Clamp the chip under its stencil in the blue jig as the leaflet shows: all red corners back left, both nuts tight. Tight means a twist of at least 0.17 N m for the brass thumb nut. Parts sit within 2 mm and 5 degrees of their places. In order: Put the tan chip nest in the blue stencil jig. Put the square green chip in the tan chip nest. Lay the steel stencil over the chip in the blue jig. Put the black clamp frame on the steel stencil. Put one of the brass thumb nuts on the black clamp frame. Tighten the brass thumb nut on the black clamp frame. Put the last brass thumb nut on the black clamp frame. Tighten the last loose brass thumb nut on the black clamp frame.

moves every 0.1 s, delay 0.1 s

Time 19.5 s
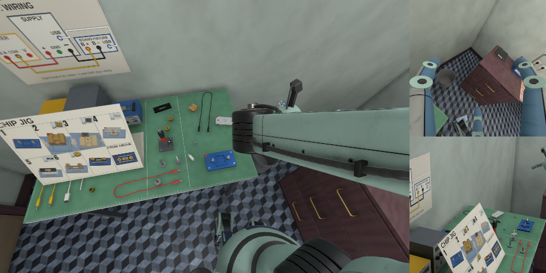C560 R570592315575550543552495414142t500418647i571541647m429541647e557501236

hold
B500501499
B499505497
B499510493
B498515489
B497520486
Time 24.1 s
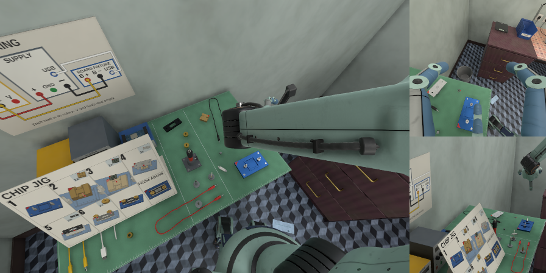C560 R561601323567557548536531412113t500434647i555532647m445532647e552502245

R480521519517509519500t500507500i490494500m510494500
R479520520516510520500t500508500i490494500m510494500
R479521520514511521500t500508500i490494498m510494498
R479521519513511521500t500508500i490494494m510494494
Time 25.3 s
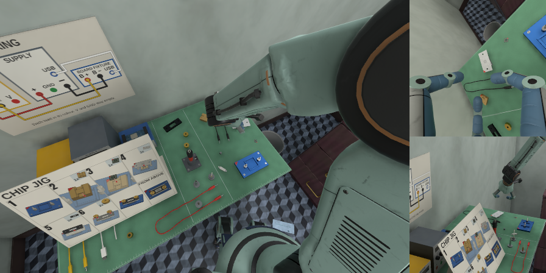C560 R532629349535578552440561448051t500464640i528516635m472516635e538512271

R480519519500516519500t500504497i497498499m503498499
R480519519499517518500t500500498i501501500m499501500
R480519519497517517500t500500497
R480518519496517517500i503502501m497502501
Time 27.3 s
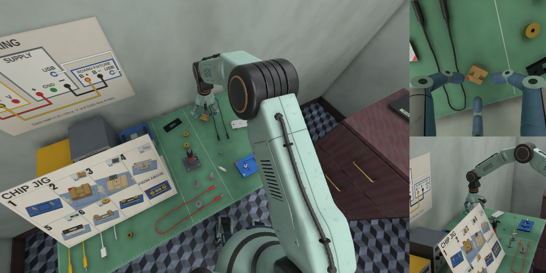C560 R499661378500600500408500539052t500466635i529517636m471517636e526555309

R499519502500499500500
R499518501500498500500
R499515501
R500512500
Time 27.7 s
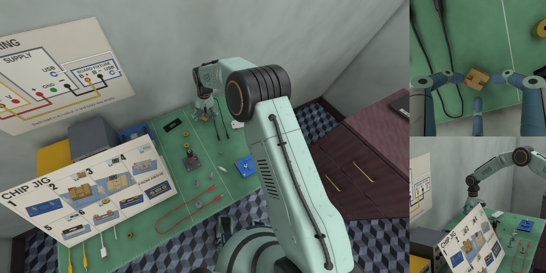C560 R499668378500600499407500537052t500466635i529517636m471517636e526560311

R500511500
R500511500
R500507500
hold
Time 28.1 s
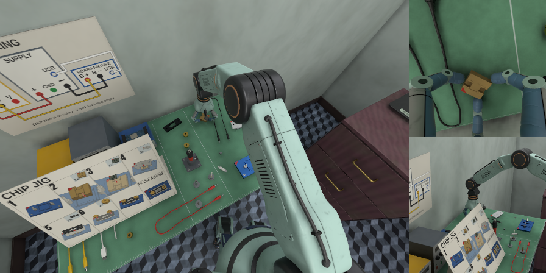C560 R499674379500600500407500537052t500466635i529517636m471517636e525563312

hold
Rt500506497i496498497m504498497
hold
hold
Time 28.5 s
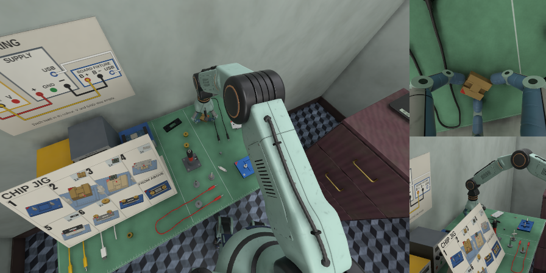C560 R499674379500600500407500537047t500469634i528516634m472516634e525563312

Rt500497501i501500500m499500500
Rt500500501i497498499m503498499
Rt500503499i493496497m507496497
Rt500506498i491495496m509495496
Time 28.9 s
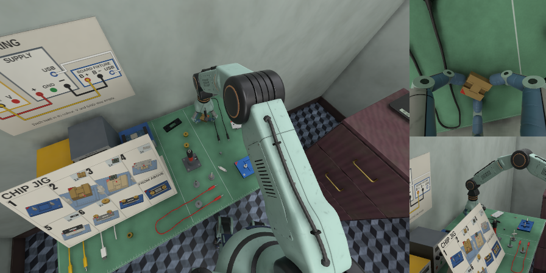C560 R499674379500600500407500537045t500469634i527515633m473515633e525563312

hold
R500498500t500506496i490495495m510495495
R500495500m510496495
R500493500
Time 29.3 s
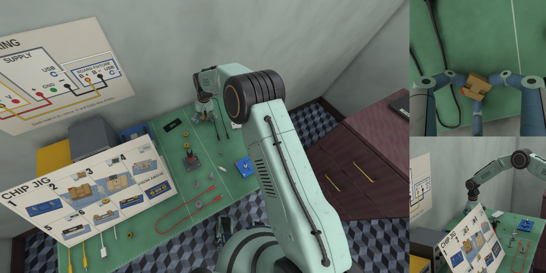C560 R499673378500600500407500537043t500471632i526514633m474514632e525563312

R500492500t500505498
R500489500
R500485500
R500486500
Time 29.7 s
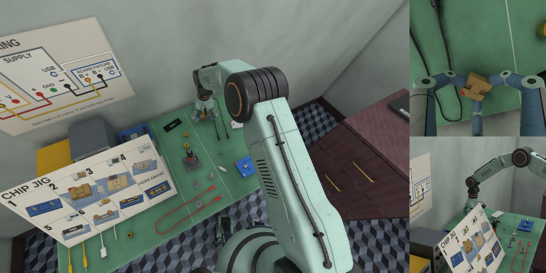C560 R499669378500600500407500537043t500471632i526514633m474514632e525561311

hold
hold
hold
hold
R502490497500505500500
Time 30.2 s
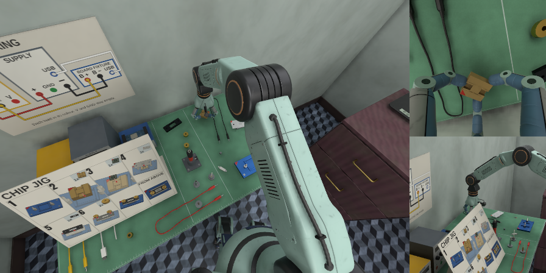C560 R499667378500600500407500537043t500471632i526514633m474514632e526559310

R505480494500511500500
R510477488500520500500
R515479482500530500500
R517484480499535500500
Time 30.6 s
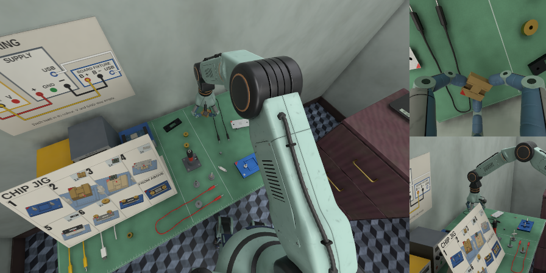C560 R501660376500600500415500552043t500471632i526514633m474514632e528551308

R518490479499536499500
R518495479499536499500
R518496478499537500500t500504499i489496494m511497495
R518497479499537500500
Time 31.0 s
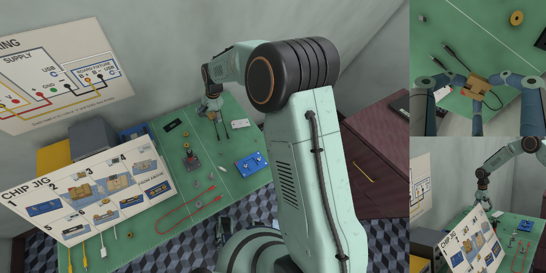C560 R508655367500600500448500586043t500471632i526514633m474514632e532540302

R518497479499537499500
R518498478499537499500
R518498478500536499500
R518498479500536499500
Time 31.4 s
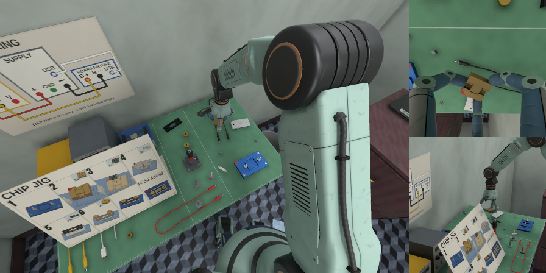C560 R517654356500600499510501600043t500471632i526514632m474514632e537533297

R518499479499537499500
R518499478499537499500
R518499479500536499500
R518500479500536499500
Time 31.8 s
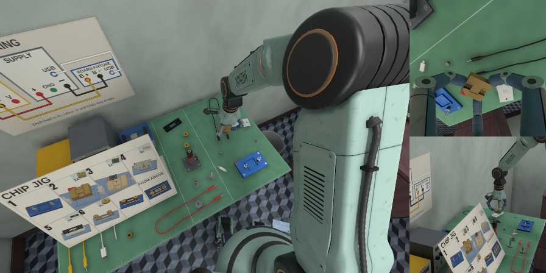C560 R525653347501600499561500579043t500471632i526514632m474514632e541527292

R518500479500537500500
R517500479500537500500
R518501478499537499500
R518501478499536499500
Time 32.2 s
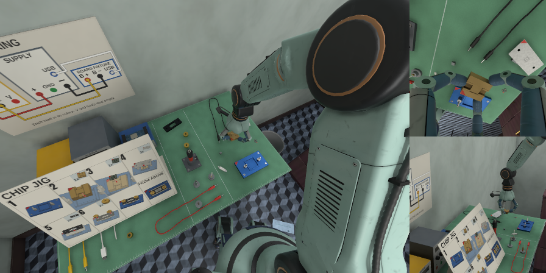C560 R533653338500600499594500534043t500471632i526514632m474514632e545522288

R518501478500536499500
R518501478500536498500
R518501478500537498500
R518501479500537499500
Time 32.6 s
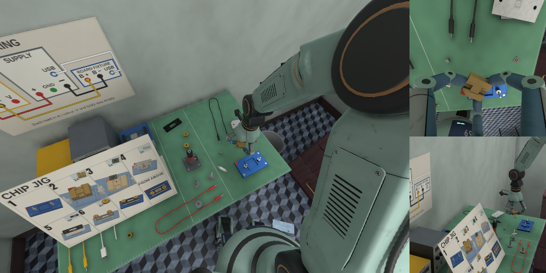C560 R540654329501600499599499486043t500471632i526514632m474514632e549519283

R518503478500537499500
R518505479500536499500
R518507479500535499500t500503499m512497494
R514511482500529499500
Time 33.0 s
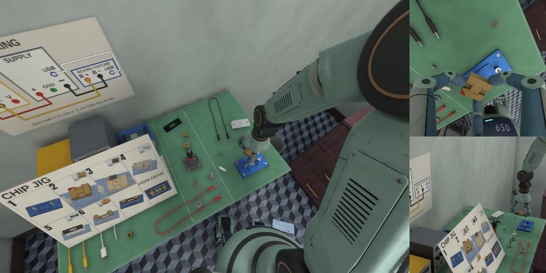C560 R549655318501600498571498430043t500471632i526514632m474514632e552516280

R510513487500521499500
R506509494499511499500
hold
R500500500500500500500
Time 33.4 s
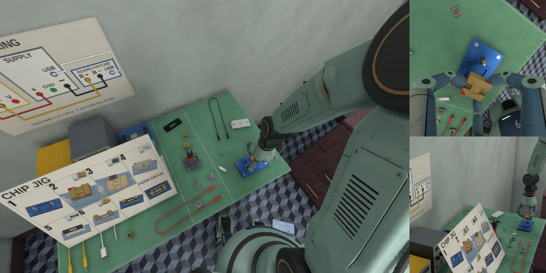C560 R554660313502600498545497411043t500471632i526514632m474514632e554517282

hold
hold
hold
R499506500501500501500
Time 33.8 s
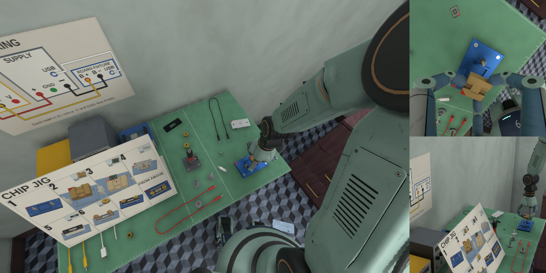C560 R554660313502600498545497411043t500471632i526514632m474514632e554517282

R498512500502499501500
R499515500
R499516499
R500515500
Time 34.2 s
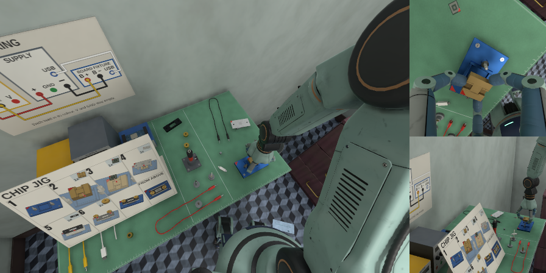C560 R554665313501600499545499411043t500471632i526514632m474514632e554520285

R500513500
R500507500
Rt500503500i488497494
hold
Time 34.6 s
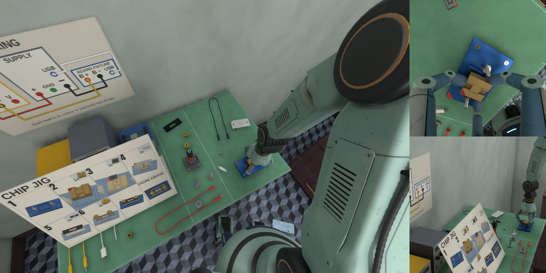C560 R554669313501600499545499411043t500471632i526514632m474514632e554524290

R500500499
hold
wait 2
R500501501
R500503501501500501500
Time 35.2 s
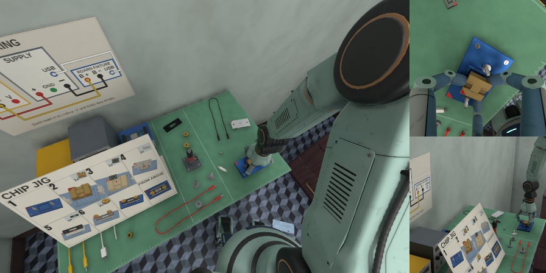C560 R554670313501600499545499411043t500470633i526514632m474514632e554524290

R500504501
R501503500
hold
hold
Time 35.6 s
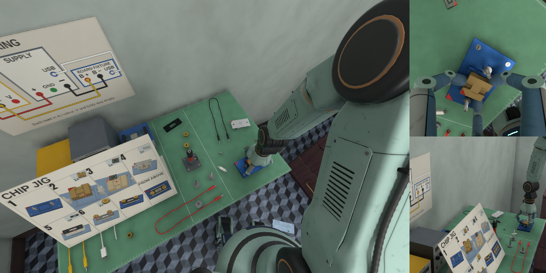C560 R554671313500600501545501411043t500471633i526515632m474514632e555525291

Rt500502500i491498496m509498496
R500499500t500501500i497499499m503499499
R500498500t500499500i501500500m499500500
R500498500t500497500i503501502m497502501
R500497500t500495503i504503505m496503504
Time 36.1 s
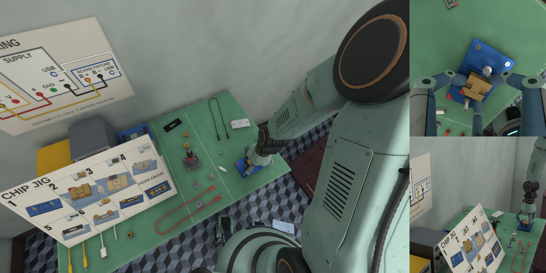C560 R554670313500600500545501411044t500470633i526515632m474515632e555524291

R500495500t500492506i506504508m493505508
R500493500t500494506i504503505m495503506
R500491500t500495504m498501503
R500485500t500499501
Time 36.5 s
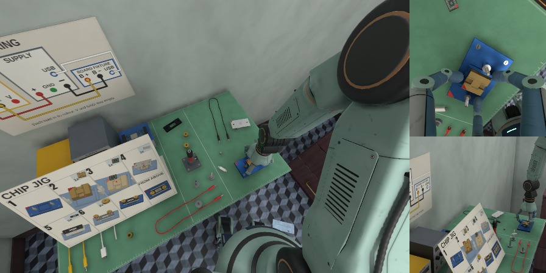C560 R554668313500600500545500411060t500462639i533519639m467519639e555523289

R500481500t500499501
R500482500t500502499
R500487500t500501499
R500493500
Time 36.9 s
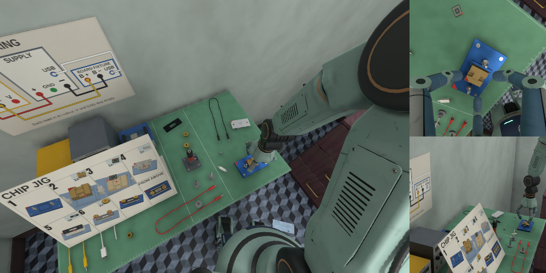C560 R554661313500600501545501411060t500461640i533519639m467519640e555518282

hold
hold
R501496505500489500500t500502498i495497493m505497493
R503492510500478500500t500512493i489494493m510494493
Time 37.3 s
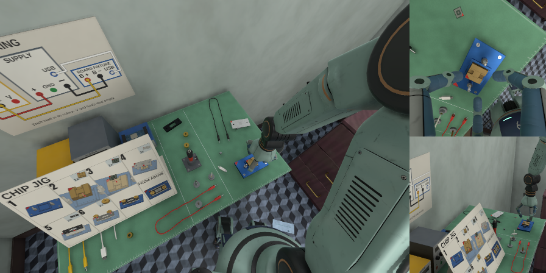C560 R554659313500600500545500411060t500462639i533519639m467519640e555517281

R505492514500470500500i490494495m510494495
R506492517500465500500i491495498m509495498
R506493518500464500500t500503499
R506494518500463500500t500502500i496498500
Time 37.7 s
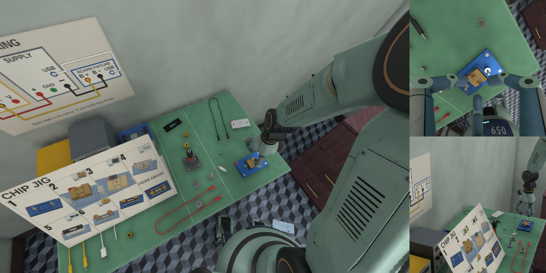C560 R555656319500600500578500438035t500474633i522513633m478513633e555516280

R506496517500463500500t500503500i498499500m502499500
R506498517500463500500t500503500
R506499517500463500500t500504499i499499499m501499499
R506500518501463500500t500505498i496498497m504498497
